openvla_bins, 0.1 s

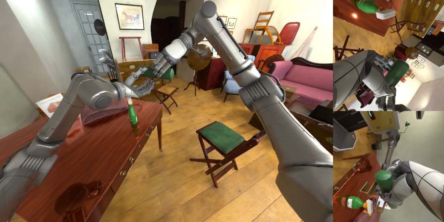R -30 -171 500, -62 47 63, -41 49 -77, 30, tips 14 25 134, 25 70 135, 7 72 136, -11 67 131. L -90 -162 503, 63 -73 26, -10 -41 -91, 63, tips 12 -13 134, 25 -92 135, 7 -93 135, -11 -91 131. Base. Head -9 34. Camera 1160, 0 -82 -57

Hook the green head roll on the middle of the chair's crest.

130 129 129 128 131 127 37 127 125 130 128 130 129 128 129 128 128 128 128 119 139 124 128 128 128 171 128 128 128 128 130 129 128 130 129 128 128 128 128 128 128 128 128
